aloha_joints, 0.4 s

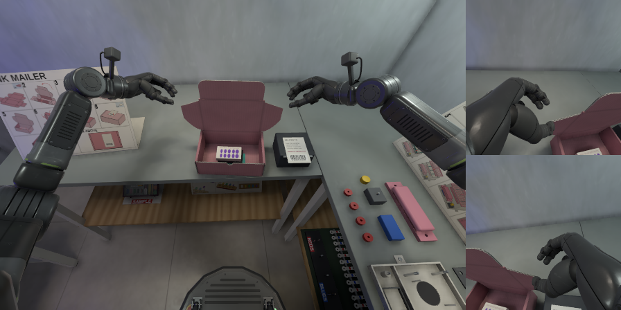R joints 62 52 -56 90 81 -40 52, 605 -190 1003, 10 76 -64, 99 -13 0, 30, tips 15 24 124, 24 69 125, 6 69 126, -10 40 66, -22 39 60. L joints 50 36 -25 81 75 -60 34, 620 197 1003, 4 -76 -65, -100 -5 0, 30, tips 15 -24 124, 24 -69 125, 6 -70 125, -10 -40 66, -21 -39 60. Torso joints 300. Base. Head 0 50. Camera 87 0 1384, 62 0 -79, 0 -100 0
[0.865, 0.637, -0.444, 1.407, 1.301, -1.055, 0.598, 0.32, 0.015, -0.024, 0.124, 0.024, -0.069, 0.125, 0.006, -0.070, 0.125, -0.010, -0.040, 0.066, -0.021, -0.039, 0.060, 1.074, 0.908, -0.981, 1.566, 1.417, -0.693, 0.914, 0.31, 0.015, 0.024, 0.124, 0.024, 0.069, 0.125, 0.006, 0.069, 0.126, -0.010, 0.040, 0.066, -0.022, 0.039, 0.060, 0.300, 0.000, 0.000, 0.000, -0.002, 0.871]

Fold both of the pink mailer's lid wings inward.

[0.835, 0.599, -0.469, 1.422, 1.250, -1.011, 0.624, 0.32, 0.015, -0.024, 0.124, 0.024, -0.069, 0.125, 0.006, -0.070, 0.125, -0.010, -0.041, 0.066, -0.020, -0.039, 0.060, 1.053, 0.856, -1.004, 1.563, 1.326, -0.661, 0.979, 0.31, 0.015, 0.024, 0.125, 0.024, 0.069, 0.126, 0.006, 0.069, 0.125, -0.010, 0.040, 0.066, -0.021, 0.039, 0.059, 0.300, 0.000, 0.000, 0.000, -0.005, 0.870]
